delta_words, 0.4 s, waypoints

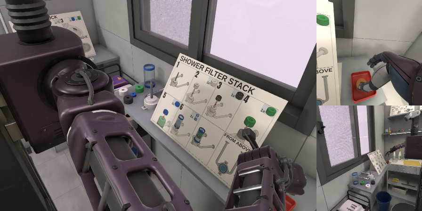R 283 450 331, 6 89 46, 100 -5 -3, 55, tips 13 6 105, 20 73 105, 5 73 106, -8 34 55, -18 33 50. Base. Camera 587, 0 58 81, 100 1 0

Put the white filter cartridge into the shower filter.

R left 12 up 34 near 4 ccw 3 open 1t500499500i500500500m500501500l500500500 B500500500
